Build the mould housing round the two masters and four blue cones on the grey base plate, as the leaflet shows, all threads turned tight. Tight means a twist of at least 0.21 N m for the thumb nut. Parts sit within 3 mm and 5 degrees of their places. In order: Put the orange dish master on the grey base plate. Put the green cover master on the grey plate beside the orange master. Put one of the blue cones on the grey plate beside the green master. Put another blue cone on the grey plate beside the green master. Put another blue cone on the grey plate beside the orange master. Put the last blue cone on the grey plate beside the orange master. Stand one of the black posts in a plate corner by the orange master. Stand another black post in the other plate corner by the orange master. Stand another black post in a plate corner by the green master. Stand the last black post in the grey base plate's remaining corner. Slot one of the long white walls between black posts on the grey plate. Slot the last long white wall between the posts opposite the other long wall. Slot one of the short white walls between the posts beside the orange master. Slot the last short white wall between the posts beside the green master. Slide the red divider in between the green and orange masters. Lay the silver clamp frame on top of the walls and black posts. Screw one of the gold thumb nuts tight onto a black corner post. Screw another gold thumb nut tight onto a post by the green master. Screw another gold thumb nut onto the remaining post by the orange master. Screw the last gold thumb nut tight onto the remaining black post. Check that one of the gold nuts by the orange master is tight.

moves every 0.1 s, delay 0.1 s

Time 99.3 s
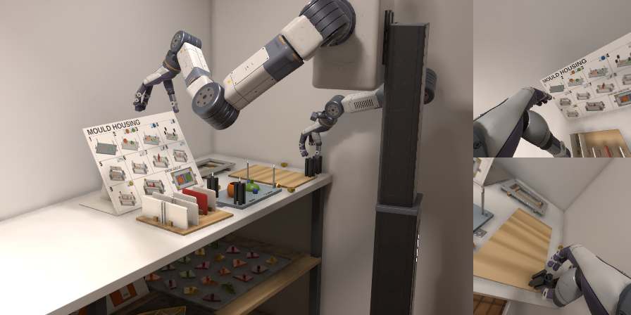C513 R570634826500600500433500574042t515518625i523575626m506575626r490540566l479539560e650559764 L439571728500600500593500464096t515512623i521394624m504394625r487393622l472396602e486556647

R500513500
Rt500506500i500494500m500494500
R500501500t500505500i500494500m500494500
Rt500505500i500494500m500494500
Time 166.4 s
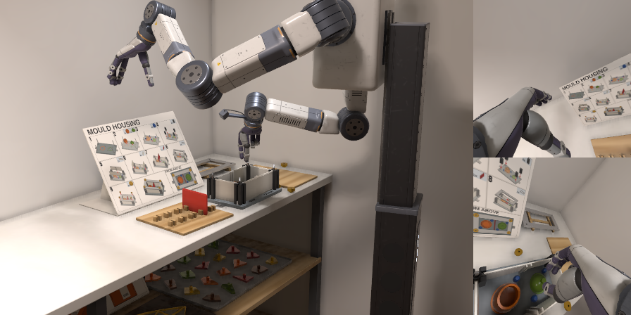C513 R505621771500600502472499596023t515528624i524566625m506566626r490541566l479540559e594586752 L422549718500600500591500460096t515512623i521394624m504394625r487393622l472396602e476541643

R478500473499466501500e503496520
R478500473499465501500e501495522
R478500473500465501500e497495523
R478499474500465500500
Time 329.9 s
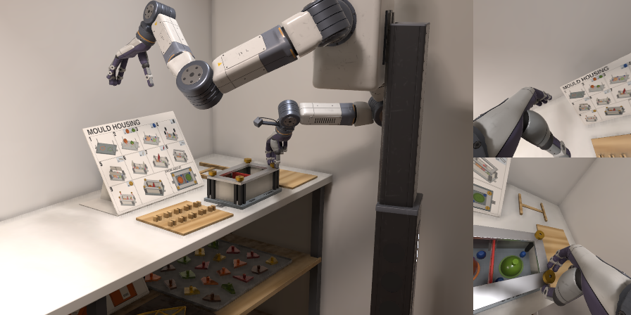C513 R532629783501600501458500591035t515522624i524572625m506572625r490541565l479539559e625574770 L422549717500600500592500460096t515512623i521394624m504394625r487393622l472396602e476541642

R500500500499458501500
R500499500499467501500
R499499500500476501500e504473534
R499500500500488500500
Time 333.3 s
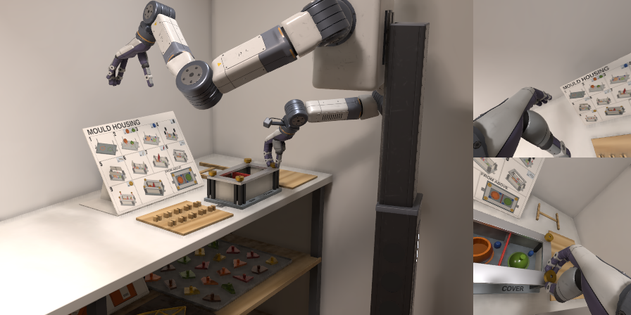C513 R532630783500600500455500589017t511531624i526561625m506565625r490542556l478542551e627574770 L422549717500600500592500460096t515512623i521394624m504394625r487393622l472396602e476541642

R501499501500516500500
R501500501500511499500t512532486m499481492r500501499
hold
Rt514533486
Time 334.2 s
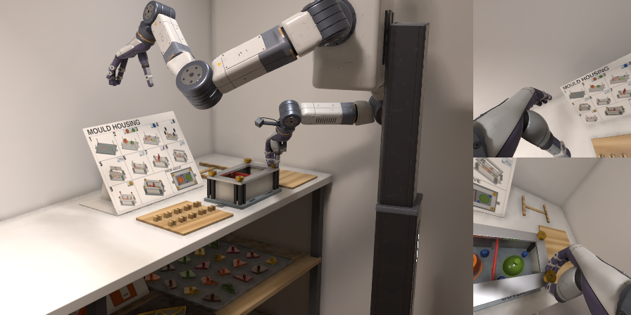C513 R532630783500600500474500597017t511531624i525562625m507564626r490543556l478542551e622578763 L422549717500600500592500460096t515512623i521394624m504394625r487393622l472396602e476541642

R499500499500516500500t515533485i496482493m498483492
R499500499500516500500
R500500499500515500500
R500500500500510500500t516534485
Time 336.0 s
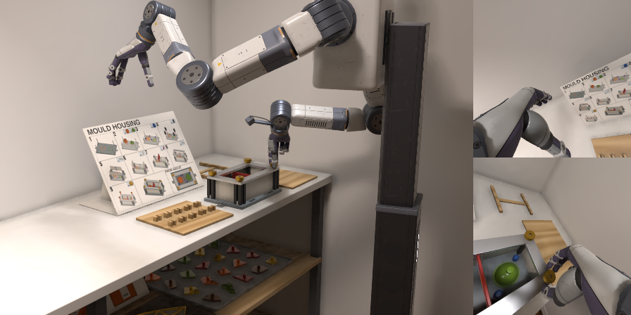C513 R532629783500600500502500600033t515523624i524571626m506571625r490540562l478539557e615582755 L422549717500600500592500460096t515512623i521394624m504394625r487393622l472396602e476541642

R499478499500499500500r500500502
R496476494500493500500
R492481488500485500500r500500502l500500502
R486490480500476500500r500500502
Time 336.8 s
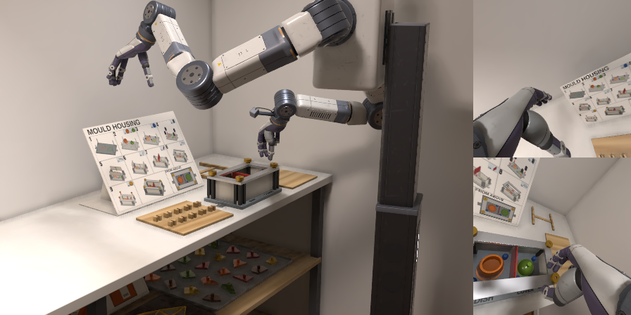C513 R523619771500600501452499588034t515522624i524571626m506571625r490540566l479539560e617579767 L422549717500600500592500460096t515512623i521394624m504394625r487393622l472396602e476541642

R479500470499464500500
R478500470499463500500
R478500470499464500500
R478500470499464501500
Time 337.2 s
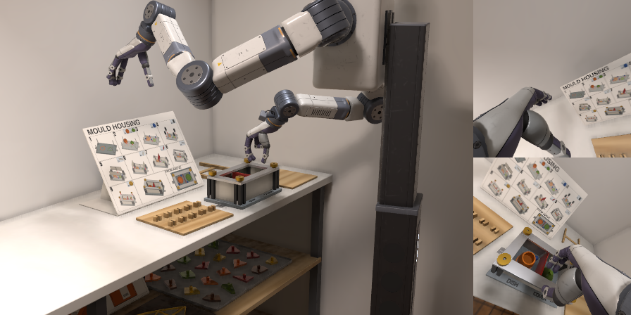C513 R515619758501600501415500552034t515522624i524571626m506571625r490540566l479539560e612576777 L422549717500600500592500460096t515512623i521394624m504394625r487393622l472396602e476541642

R479500470499464501500
R480500471499465500500e472490526
R480500473499467500500
R484500480499474500500
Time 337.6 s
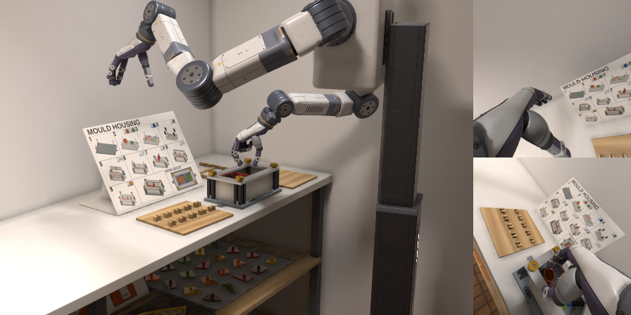C513 R506619746500600501400500504034t515522624i524571626m506571625r490540566l479539560e601572787 L422549717500600500592500460096t515512623i521394624m504394625r487393622l472396602e476541642

R489500486499482501500
R495500493499491501500
R498500497500497500500
R500500499
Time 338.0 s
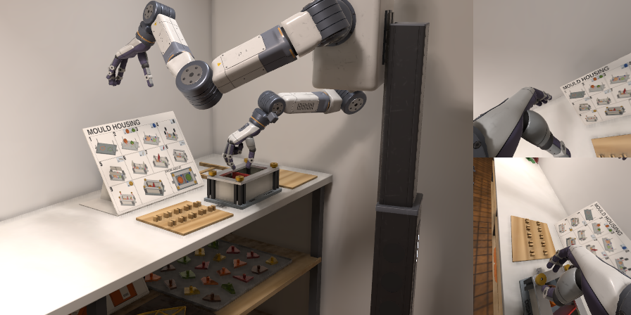C513 R502620741500600500402500482034t515522624i524571626m506571625r490540566l479539560e596571790 L422549717500600500592500460096t515512623i521394624m504394625r487393622l472396602e476541642

hold
R500501501
R500507500
R500514499
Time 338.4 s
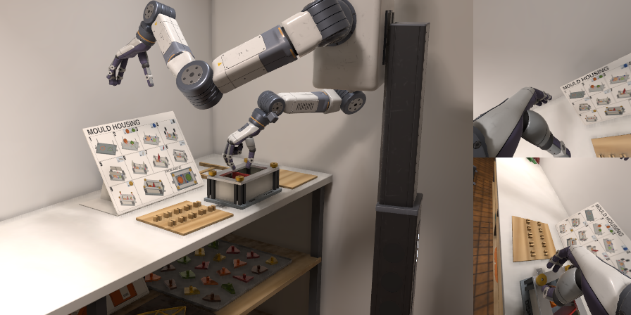C513 R502620741500600500402500482034t515522624i524571626m506571625r490540566l479539560e596571789 L422549717500600500592500460096t515512623i521394624m504394625r487393622l472396602e476541642

R501518499
R501518499
R500516500
R499512500
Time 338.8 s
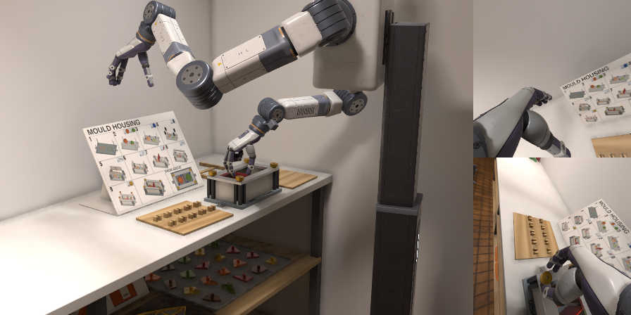C513 R502627740500600500402500482034t515522624i524571626m506571625r490540566l479539560e597573787 L422549717500600500592500460096t515512623i521394624m504394625r487393622l472396602e476541642

R500507500
hold
hold
hold
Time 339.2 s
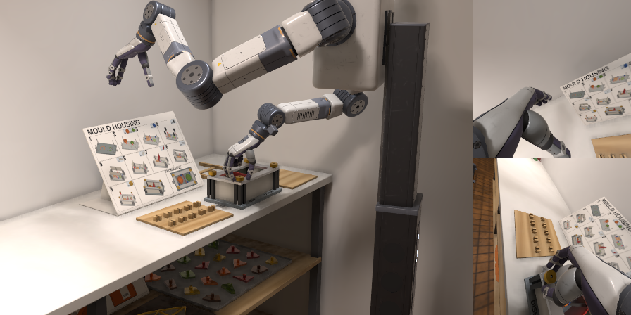C513 R502629740500600500402500482034t515522624i524571626m506571625r490540566l479539560e597573787 L422549717500600500592500460096t515512623i521394624m504394625r487393622l472396602e476541642

hold
R499500501t500504500i499494500m501496500
hold
Ri500494500
Rt500504500i500494499m500496500
Ri500494500m500496501
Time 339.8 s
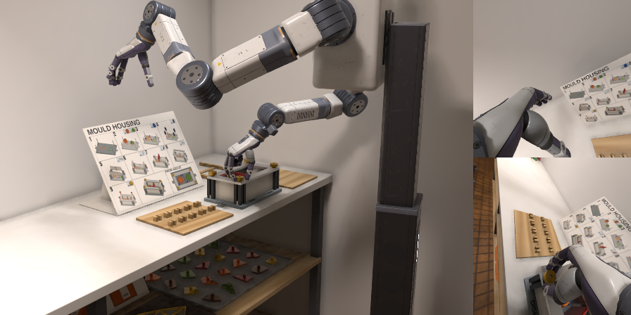C513 R502629740500600500402500482025t515526624i524565626m507567625r490540566l479539560e597573787 L422549717500600500592500460096t515512623i521394624m504394625r487393622l472396602e476541642

Rt500503500i500499499m500496500
Rt500499500i500499500m499500500
R501500500t500506499i499497499m499498499r500500499l500500499
Rt501511497i499493498m499495497r500500497l501500497
Rm500495498
R500500500500501500500i499492498m500494498r500500497
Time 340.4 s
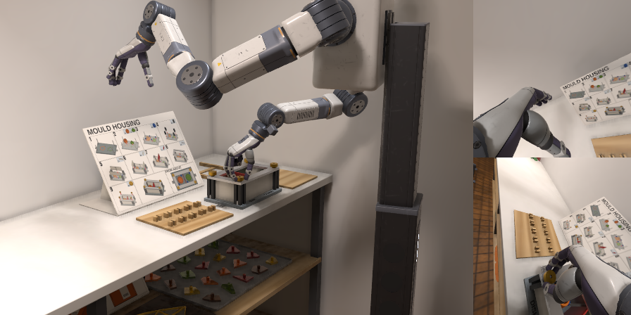C513 R502629740500600500402500482020t516529624i524563625m506565625r490540564l479539558e597573787 L422549717500600500592500460096t515512623i521394624m504394625r487393622l472396602e476541642

R500500500500508500500t500509498m500494498r500500497l501500497
R501499500500514500500t500510498
R501499500500512500500r500500497
Rt502511497m500493498r499500497l500500498
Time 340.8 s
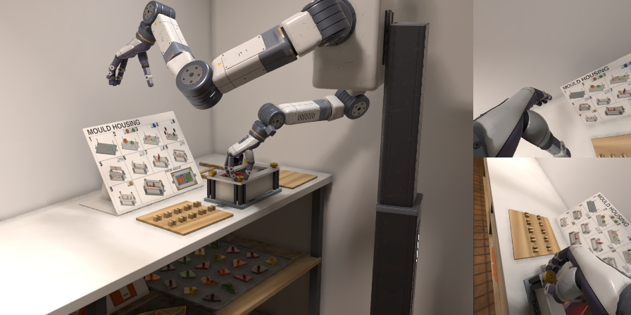C513 R502629740500600500400500494019t514529624i524562626m506565625r491540561l480539555e599576782 L422549717500600500592500460096t515512623i521394624m504394625r487393622l472396602e476541642

Rt502512497i498492498m500491497l500500498
Rt503513496i498492497r500501497
R500500501500501500500t503517495i498490497m499489496l500501499
R500500502500507500500t504527489i498485494m499485493
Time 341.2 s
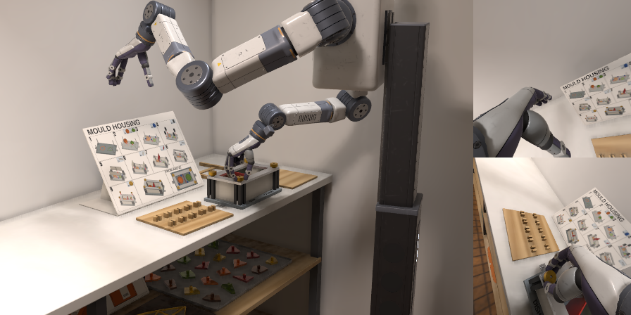C513 R502629740500600500400500497019t514530624i524562625m506565625r490541558l479539553e599576781 L422549717500600500592500460096t515512623i521394624m504394625r487393622l472396602e476541642

R501500502500513500500t505530488i497484494m499483493r499501499l500501499
R501500502501517500500t505531487i497483493m499482492r499501499l500501499
R500500503501518500500
R500500503500518500500t508531487i497484494m499481491r500502499l500501499
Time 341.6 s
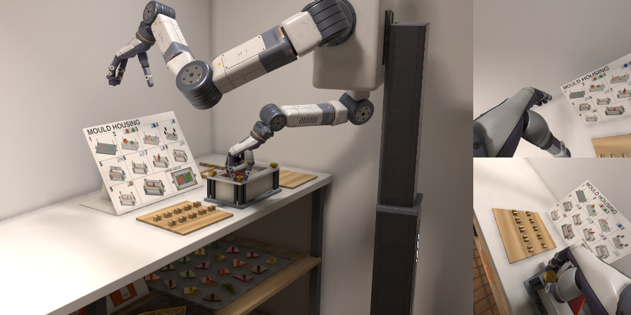C513 R502629740500600500401500515017t512531623i524560625m506565626r490542556l478540552e601580773 L422549716500600500592500460096t515512623i521394624m504394625r487393622l472396602e476541642

R501500504500517500500l500501499e501508479
R501500504501513500500e500505485
R501500504501510500500t512531487m499480491
R501500504501508500500
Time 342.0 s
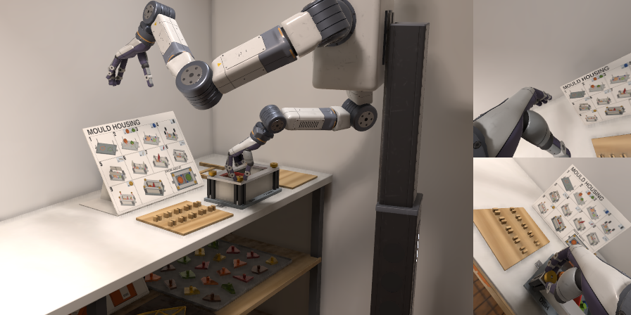C513 R502629740500600500406500534017t510531623i525559625m506566626r490543556l478542551e602583766 L422549716500600500592500460096t515512623i521394624m504394625r487393622l472396602e476541642

R501500504501507500500
R501500503501506500500
R501500503500506499500t514531487m499480491
hold
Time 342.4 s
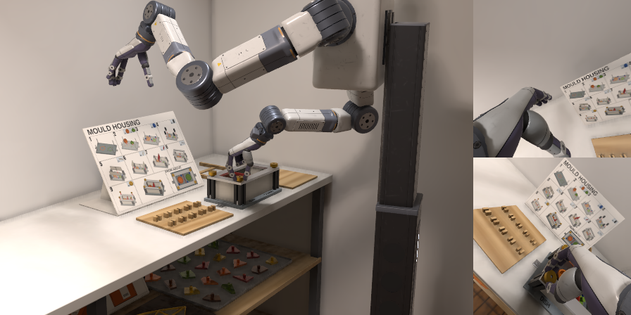C513 R502629740499600500409499542016t510531623i525559625m507566626r490543556l478542551e602584762 L422549716500600500592500460096t515512623i521394624m504394625r487393622l472396602e476541642

hold
R501500503501507500500t515531486m498479490
R501500503501513500500
R501500503500516500500t516532486i495485494
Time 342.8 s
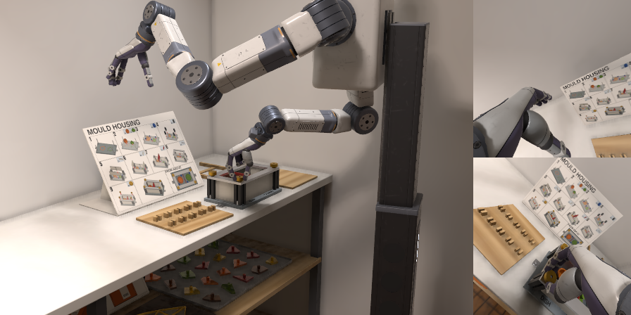C513 R502629740500600500412500548016t511531623i525559625m507566626r490543556l478542551e601585758 L422549717500600500592500460096t515512623i521394624m504394625r487393622l472396602e476541642

R501500503500515500500
R501500503501510500500
hold
R502500504t516532485i496484493
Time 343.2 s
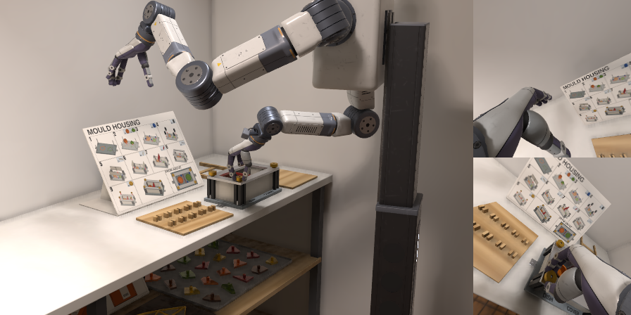C513 R502629740499600500421499561017t512531624i524560625m507566626r490543556l478542551e601586753 L422549716500600500592500460096t515512623i521394624m504394625r487393622l472396602e476541642

hold
R502500504500502499500t513525491i497487495m499484493
Rt504509498i499495499m499494498
R501499503t499499500i500501500m500501500
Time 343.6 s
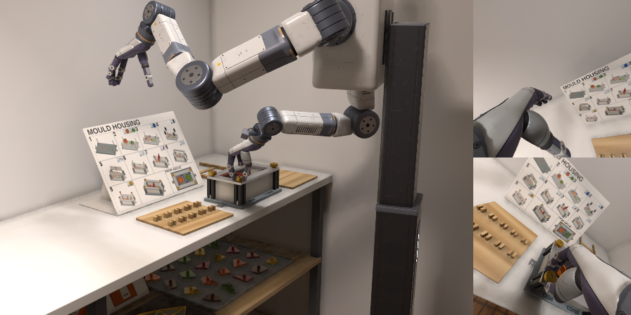C513 R502629740500600500421500562017t513530624i525560625m507566626r490543556l478542551e601586753 L422549716500600500592500460096t515512623i521394624m504394625r487393622l472396602e476541642

Rt499497500i499503500m500503500
Rt500495500i500505500m500505500
Rt501493500i500508499m500507500r500498504l500499504
Rt502495500i499508499m500502500l500499503
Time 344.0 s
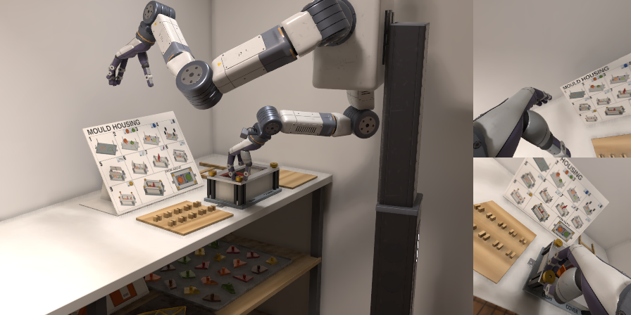C513 R502629741500600500422500563026t512526624i525565626m507570626r490543556l478542551e601586753 L422549717500600500592500460096t515512623i521394624m504394625r487393622l472396602e476541642

Rt502498500i498505499r500498507l501498506
Ri498501500l501499503
Rr500500504
Rr500500502l500500502
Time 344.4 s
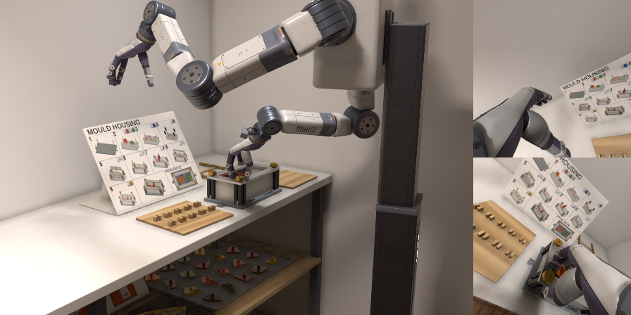C513 R502629741500600500422500563033t514523624i524571625m507571626r490541563l479540556e600586753 L422549717500600500592500460096t515512623i521394624m504394625r487393622l472396602e476541642

R501492500r500500502
R502478499t501500500r500500502e499500504
R510465493t501487500i500513500m500513499l500500502
R521457484t501484500i500516500m500516499r500499501
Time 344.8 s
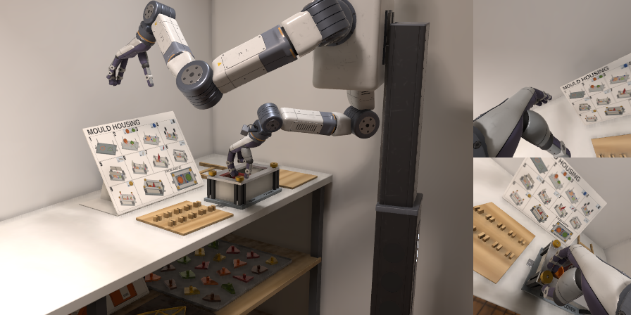C513 R503623740500600500422500563033t515523624i523571625m507571626r490541565l478539558e601586753 L422549717500600500592500460096t515512623i521394624m504394625r487393622l472396602e476541642

R533455476l501500501
R539456473m500507500
R537463474e517498488
R528473481e511498491
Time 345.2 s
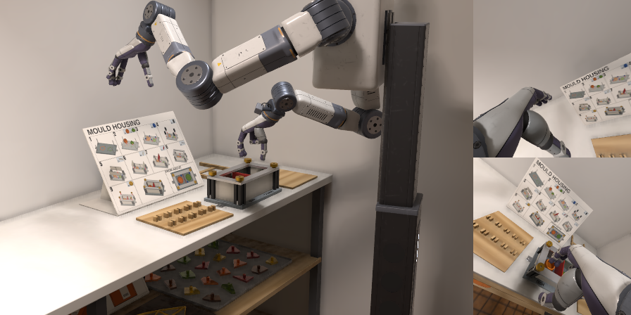C513 R516605731499600500422500563064t515508624i524586625m507587625r490540566l479539559e608585748 L422549717500600500592500460096t515512623i521394624m504394625r487393622l472396602e476541642

R517485489e507499494
R507494495
R502499498
hold
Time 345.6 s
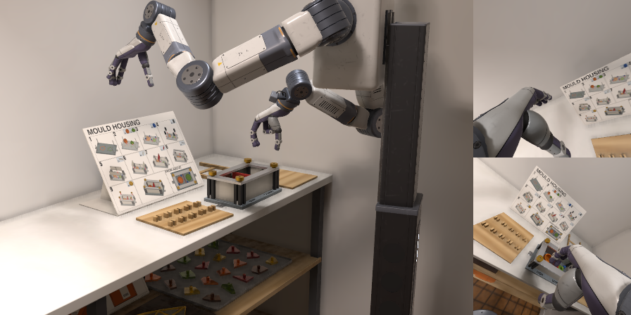C513 R523599727500600500422500563065t515507624i524586625m507587625r490540566l479539559e610585746 L422549717500600500592500460096t515512623i521394624m504394625r487393622l472396602e476541642

hold
hold
hold
hold
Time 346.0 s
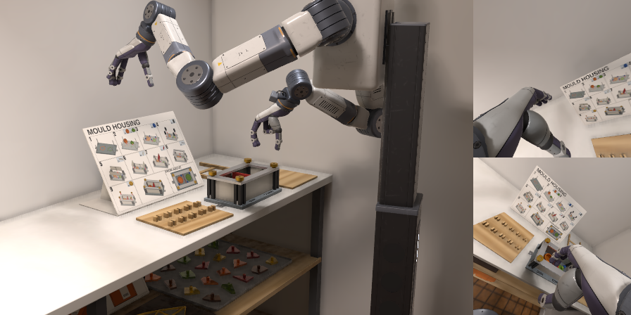C513 R523599726500600500422500563065t515507624i524586625m507587625r490540566l479539559e610585746 L422549717500600500592500460096t515512623i521394624m504394625r487393622l472396602e476541642

hold
hold
hold
hold
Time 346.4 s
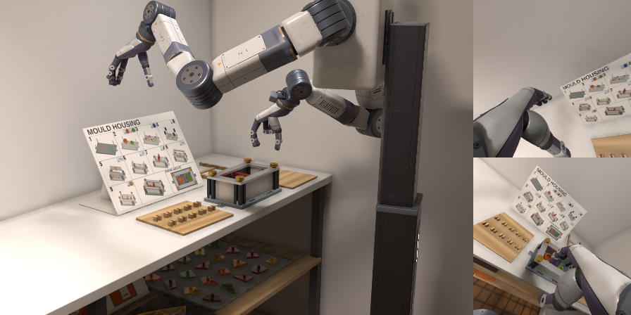C513 R523599726500600500422500563065t515507624i524586625m507587625r490540566l479539559e610585746 L422549717500600500592500460096t515512623i521394624m504394625r487393622l472396602e476541642

hold
hold
hold
hold
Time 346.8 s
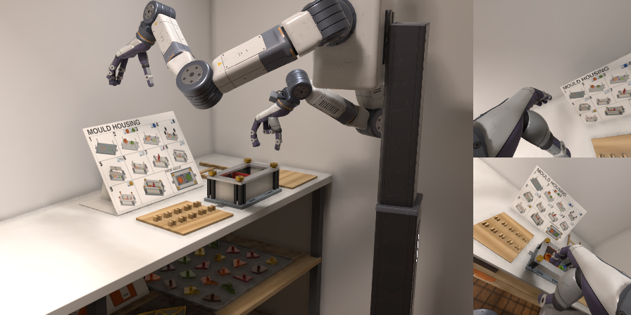C513 R523599726500600500422500563065t515507624i524586625m507587625r490540566l479539559e610585746 L422549717500600500592500460096t515512623i521394624m504394625r487393622l472396602e476541642

done
